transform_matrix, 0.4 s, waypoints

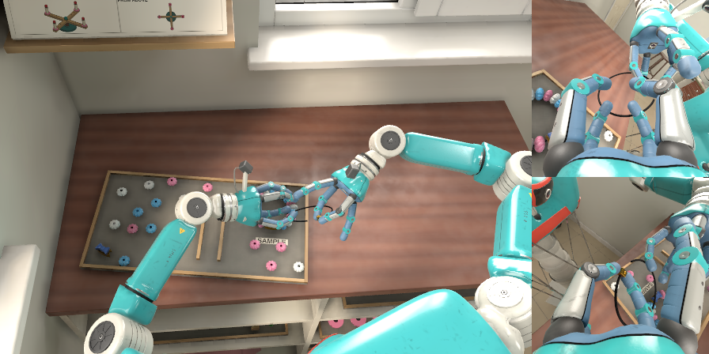R 395 -127 195, -26 86 -44, 82 -4 -57, 7, tips 0 -9 122, 80 0 119, 0 11 123, -81 0 119. L 461 -87 179, -24 -94 -23, -17 -19 97, 35, tips 0 24 123, 24 0 123, 0 -24 123, -24 0 123. Base. Camera 7 246 1080, 49 -29 -82, -46 -89 4
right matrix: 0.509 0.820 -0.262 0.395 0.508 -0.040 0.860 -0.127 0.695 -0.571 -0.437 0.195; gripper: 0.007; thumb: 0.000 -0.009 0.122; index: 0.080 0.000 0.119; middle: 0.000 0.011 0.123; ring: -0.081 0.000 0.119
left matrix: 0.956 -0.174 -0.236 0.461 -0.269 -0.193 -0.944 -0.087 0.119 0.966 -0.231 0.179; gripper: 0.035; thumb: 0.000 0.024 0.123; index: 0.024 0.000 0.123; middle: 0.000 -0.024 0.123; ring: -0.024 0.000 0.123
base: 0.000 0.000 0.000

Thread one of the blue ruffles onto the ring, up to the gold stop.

right matrix: 0.555 0.821 -0.132 0.395 0.280 -0.035 0.959 -0.127 0.784 -0.569 -0.249 0.194; gripper: 0.000; thumb: 0.000 -0.006 0.121; index: 0.081 0.000 0.119; middle: 0.000 0.003 0.119; ring: -0.080 0.000 0.119
left matrix: 0.956 -0.174 -0.236 0.461 -0.268 -0.193 -0.944 -0.087 0.119 0.966 -0.231 0.179; thumb: 0.000 0.025 0.124
base: 0.000 0.000 -0.001
